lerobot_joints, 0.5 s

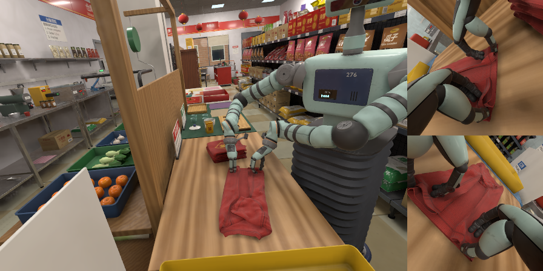R joints 16 64 -35 110 77 -50 4, 408 -269 836, 1 0 -100, 71 70 1, 22, tips 13 22 105, 18 56 106, 3 57 106. L joints 68 -8 -89 80 56 -105 134, 336 -186 835, 1 0 -100, -99 14 -1, 21, tips 13 -22 105, 18 -56 105, 4 -56 105. Torso joints 297. Base. Camera 941 312 1333, -51 -77 -37, -81 58 -10
{"right_j1.pos": 16.1, "right_j2.pos": 63.8, "right_j3.pos": -34.6, "right_j4.pos": 110.3, "right_j5.pos": 76.6, "right_j6.pos": -50.1, "right_j7.pos": 4.2, "right_grip.pos": 27, "right_thumb_x.pos": 12.9, "right_thumb_y.pos": 22.2, "right_thumb_z.pos": 104.9, "right_index_x.pos": 17.7, "right_index_y.pos": 56.1, "right_index_z.pos": 105.8, "right_middle_x.pos": 3.3, "right_middle_y.pos": 57.3, "right_middle_z.pos": 105.7, "left_j1.pos": 67.9, "left_j2.pos": -7.8, "left_j3.pos": -88.7, "left_j4.pos": 79.9, "left_j5.pos": 55.7, "left_j6.pos": -105.2, "left_j7.pos": 133.6, "left_grip.pos": 26, "left_thumb_x.pos": 12.8, "left_thumb_y.pos": -22.3, "left_thumb_z.pos": 104.8, "left_index_x.pos": 17.7, "left_index_y.pos": -55.9, "left_index_z.pos": 105.5, "left_middle_x.pos": 3.7, "left_middle_y.pos": -56.4, "left_middle_z.pos": 105.1, "t1.pos": 296.9, "forward.pos": 0.0, "left.pos": 0.0, "turn_left.pos": 0.0}

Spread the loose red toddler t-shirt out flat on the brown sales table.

{"right_j1.pos": 16.6, "right_j2.pos": 63.7, "right_j3.pos": -35.1, "right_j4.pos": 110.1, "right_j5.pos": 76.5, "right_j6.pos": -51.2, "right_j7.pos": 5.1, "right_grip.pos": 1, "right_thumb_x.pos": 12.8, "right_thumb_y.pos": 32.9, "right_thumb_z.pos": 104.1, "right_index_x.pos": 17.8, "right_index_y.pos": 43.0, "right_index_z.pos": 105.2, "right_middle_x.pos": 3.3, "right_middle_y.pos": 46.3, "right_middle_z.pos": 104.7, "left_j1.pos": 68.0, "left_j2.pos": -8.3, "left_j3.pos": -88.1, "left_j4.pos": 78.2, "left_j5.pos": 56.2, "left_j6.pos": -103.7, "left_j7.pos": 131.8, "left_grip.pos": 3, "left_thumb_x.pos": 12.8, "left_thumb_y.pos": -32.2, "left_thumb_z.pos": 103.8, "left_index_x.pos": 17.7, "left_index_y.pos": -44.9, "left_index_z.pos": 104.9, "left_middle_x.pos": 3.7, "left_middle_y.pos": -47.1, "left_middle_z.pos": 105.1, "t1.pos": 296.6, "forward.pos": 0.0, "left.pos": 0.0, "turn_left.pos": 0.0}
